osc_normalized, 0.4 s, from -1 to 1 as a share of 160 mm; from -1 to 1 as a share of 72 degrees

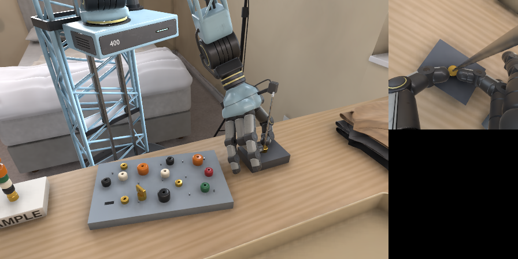R 697 -1 37, 59 -5 -81, 4 -100 9, 11, tips 0 -19 158, 30 95 176, 0 16 160, -30 95 176. Camera 929 -522 466, -56 61 -56, 75 66 -2

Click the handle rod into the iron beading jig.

[0.002, -0.002, -0.032, 0.000, 0.000, 0.000, 1.00, 0.000, 0.000, 0.000, 0.000, 0.000, 0.000, 0.000, 0.000, 0.000, 0.000, 0.000, 0.000]
